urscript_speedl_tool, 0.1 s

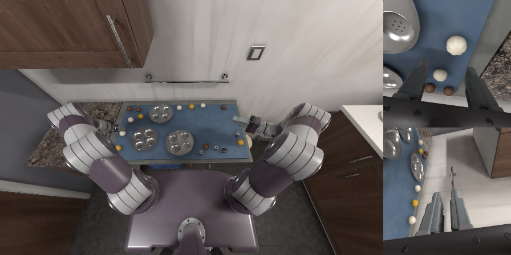R 240 579 419, -92 7 40, -7 -100 2, 16. L -504 750 464, 3 90 44, -100 0 7, 58. Base. Head 0 57. Camera 1732, 0 84 54, 100 0 0

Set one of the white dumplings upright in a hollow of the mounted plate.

speedl(in_tool([0.003, -0.002, 0.003, 0.00, 0.00, 0.00]), a=5) # right
rq_move(213) # right
speedl(in_tool([0.015, 0.011, 0.016, -0.04, -0.09, -0.05]), a=5) # left
rq_move(97) # left
set_base([0.000, 0.000, 0.00])
set_head([0.00, 0.00])
